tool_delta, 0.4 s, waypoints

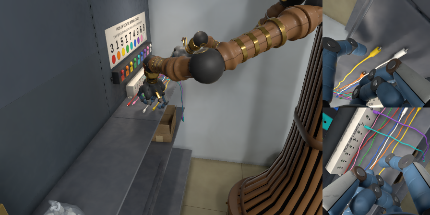R 40 498 1434, -55 68 48, 60 72 -34, 0, tips 0 26 138, 20 0 179, 0 -22 90, -20 0 179. L -78 615 1163, -6 93 35, -40 30 -86, 0, tips 0 -27 136, 39 0 173, 0 22 88, -39 0 174. Base. Camera 1641, -2 48 88, 100 5 0

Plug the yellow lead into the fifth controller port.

R500500500t500501498i500500500m500500502r500500500 L502503511500499497500t500496492i492500497m500500503r508500497 B500500500
